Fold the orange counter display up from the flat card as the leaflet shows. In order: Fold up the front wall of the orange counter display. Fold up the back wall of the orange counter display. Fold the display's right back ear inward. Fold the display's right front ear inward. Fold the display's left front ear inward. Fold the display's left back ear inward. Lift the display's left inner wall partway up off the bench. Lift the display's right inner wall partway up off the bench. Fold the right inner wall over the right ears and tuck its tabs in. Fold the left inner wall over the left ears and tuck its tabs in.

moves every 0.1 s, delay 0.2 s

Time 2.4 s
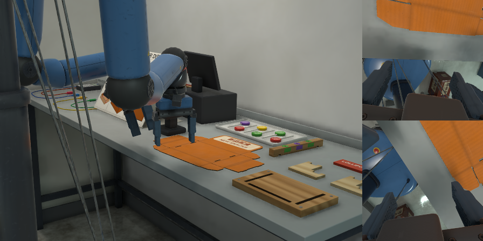C514 R497599577502600501595498532090e478545499 L472599604532591474556459428094e397544564

B537477549
B538477552
B538477553
B537478552
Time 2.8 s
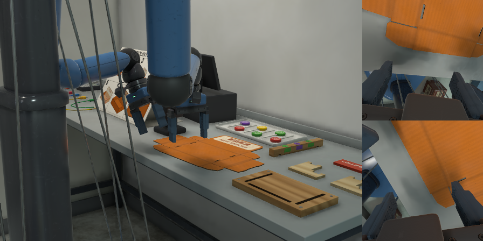C514 R507599589501600501589498546090e499545510 L479599612535591479566460437094e410544562

B535479548
B531481543
B525484536
B519487528
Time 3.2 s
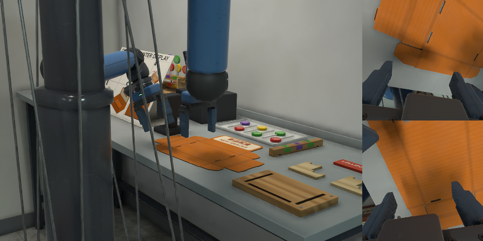C514 R514599604501600501581499558090e518545523 L483599622538591484575460448094e422544561

B513491518
B506496508
hold
hold
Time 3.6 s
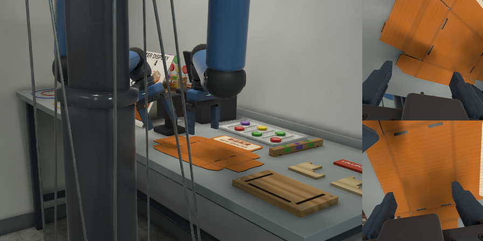C514 R516599610501600501577499563090e525545530 L484599626539591486578460453094e427544562

R501514501500499500500 L503501497499500498460 B500500500
R505529504 L509504496498500497460
R507533505499499501500 L512505496498500497460
R506531505499498501500 L513505496498500497500
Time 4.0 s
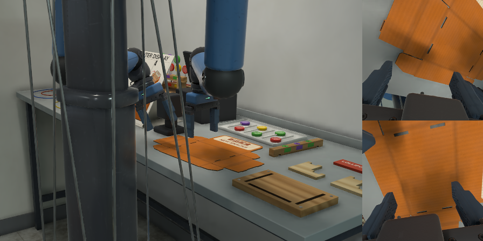C514 R516605610501600501577499564090e525545530 L485600625541590485577457453094e426544562

R503523503 L512505494498500496460
R500514500 L512505493498500495460
R499507499 L512505493497500495460
R499504499 L513505493497500495462
